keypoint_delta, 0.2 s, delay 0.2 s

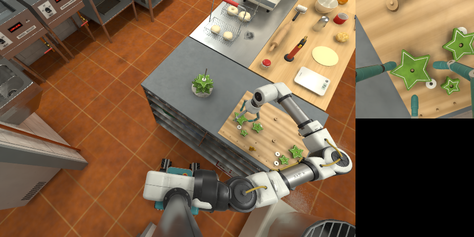R 409 964 382, 0 100 0, -2 0 -100, 82, tips 0 -48 199, 41 24 200, -41 24 199. Base. Camera 1024, -1 93 36, 100 1 0

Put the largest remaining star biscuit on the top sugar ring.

R500525500502499506500501497t500500500i500500500m500500500 B500500500
